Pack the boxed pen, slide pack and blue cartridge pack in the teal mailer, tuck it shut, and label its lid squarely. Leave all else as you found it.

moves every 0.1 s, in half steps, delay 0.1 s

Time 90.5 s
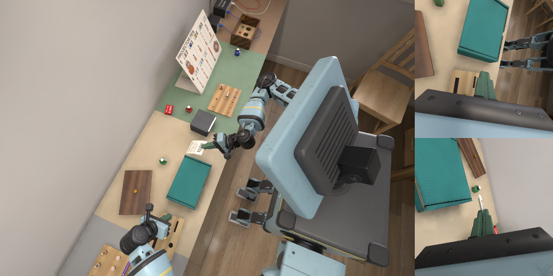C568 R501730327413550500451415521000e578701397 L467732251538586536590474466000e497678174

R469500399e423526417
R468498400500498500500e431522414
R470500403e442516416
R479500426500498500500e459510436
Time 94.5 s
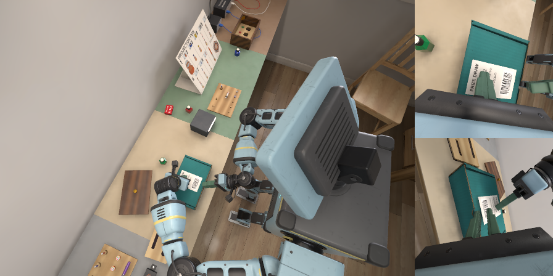C568 R505751286413550497451415519014e563722364 L480754298527590535592486464000e489689207

R536456560490500475500 L508482497
R531458577489500474500 L530480491
R524470578491500477500 L550490481
R518474580494500477500e534450584 L540508484
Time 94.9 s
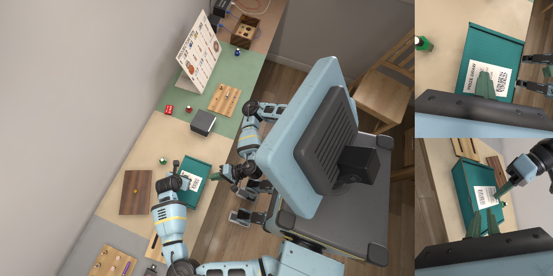C568 R512744294420560495441423524014e567717375 L481752297527590534592487464000e489687205

R518474586492500476500e539442585 L517520493
R515474590491500477500e551438584 L504522499
R516476584492500479500 L502516499
R512484551495500486500
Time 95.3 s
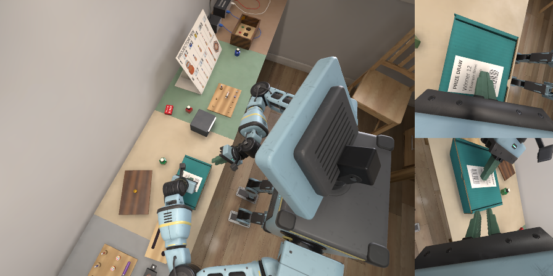C568 R517737315433574490427438529014e576706394 L488755294527590534592486464000e490689202

R503496515 L502504499
R498500501500500500500 L504492499
L512480496
R500500500 L533480488
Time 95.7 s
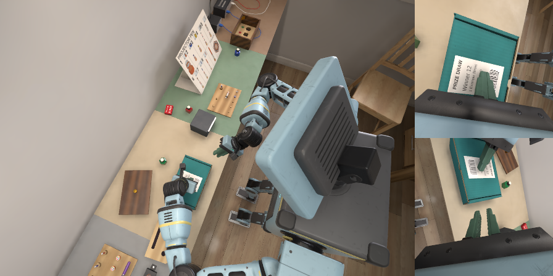C568 R518735321438577488424443530014e581701399 L488755294526590534592487464000e490689202

L552490480
L540508484
L517520493
L504520499
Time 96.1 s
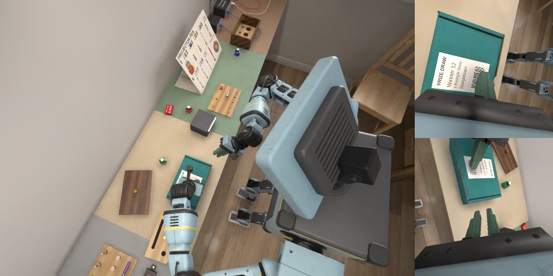C568 R518735321437577488424443530014e581701399 L497752291526590534592487464000e491688197

L500514500
L500506500
L500500500
L500482500
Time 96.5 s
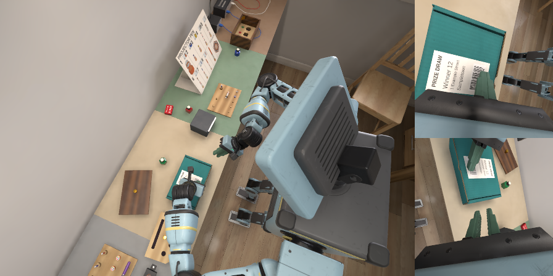C568 R518735321437577488424443530014e581701399 L497755291527590534592486464000e491689197

L500464500e495478496
L500468500e495478496
L500486500
hold
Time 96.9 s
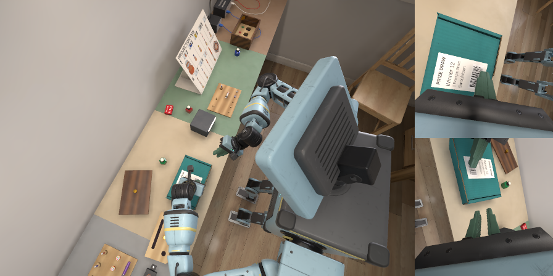C568 R518735321437577488424443530014e581701399 L497750291527590534592487464000e491686197

hold
hold
R500500500500500500536 L489480471502500499540
L478462442500500500540
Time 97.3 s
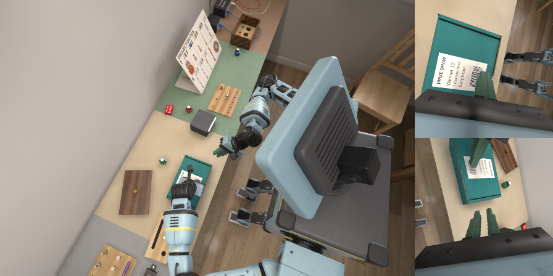C568 R518735321437577488424443530014e581701399 L497749291527590534592486464000e490686197

L473454428500500500540
L474456430500500500529
L473456431
L474456433499500498500e522470445
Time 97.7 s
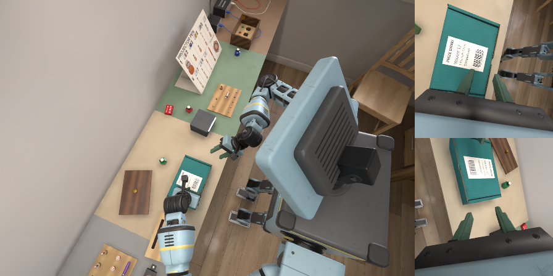C568 R518735321437577488424443530050e581701399 L492740277526590535592487464049e494681183

L473458435e521470450
L477462440
L486476461
L494488485
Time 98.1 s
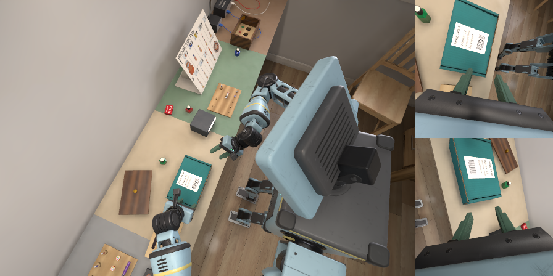C568 R518735321437577488424443530050e581701399 L486731263527590535592486464050e498675172

L498498497
hold
hold
hold
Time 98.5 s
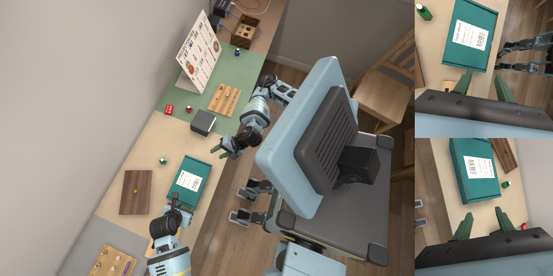C568 R518735322437577488424443530050e581701399 L485729261527590534592486464050e499674170

hold
hold
hold
hold
